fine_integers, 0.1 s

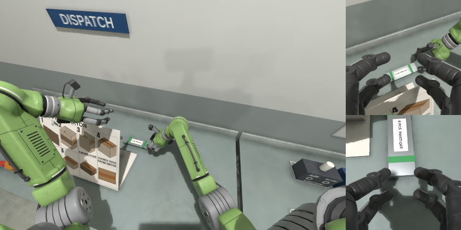R 535 78 44, 23 53 -81, 92 -39 0, 31, tips 18 -24 147, 18 23 147, -18 22 147, -18 -23 147. L 502 230 334, 53 -52 -67, -70 -71 -1, 36, tips 18 26 146, 18 -26 147, -18 -26 147, -18 27 147. Base. Camera 113 -5 698, 70 -5 -72, -7 -100 0
53460,7819,4403,-22595,-14995,-7246,3082,1827,-2409,14661,1842,2274,14678,-1842,2246,14662,-1842,-2250,14670,50230,22992,33387,24202,-10001,10838,3612,1834,2611,14645,1842,-2601,14663,-1842,-2650,14697,-1842,2651,14672,0,0,0

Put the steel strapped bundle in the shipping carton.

54007,9062,5072,-23078,-15463,-6347,6265,1827,-4109,14661,1842,4174,14678,-1842,4146,14662,-1842,-4150,14670,50273,23003,33388,24209,-10006,10827,3605,1881,2650,14667,1842,-2595,14667,-1842,-2726,14693,-1842,2621,14695,11,-10,-2
